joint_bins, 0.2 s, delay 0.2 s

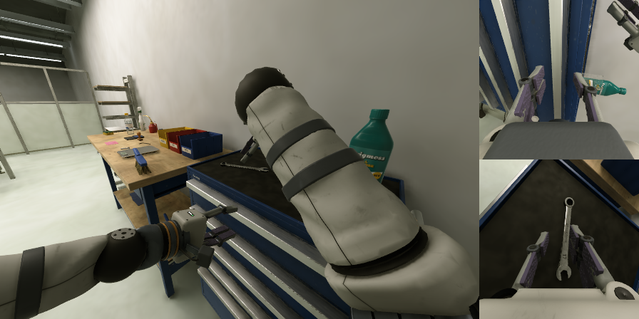R joints 143 8 -73 75 82 -78 66, 476 -520 213, 59 8 -80, 48 -83 28, 37. L joints 114 -3 70 90 12 -1 0, 339 -292 121, 0 -94 -34, 0 -34 94, 52. Torso joints 424. Camera 90 -68 413, 64 -69 -34, -73 -68 0

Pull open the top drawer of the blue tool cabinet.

128 129 129 126 129 129 131 78 128 128 128 128 128 128 128 110 128
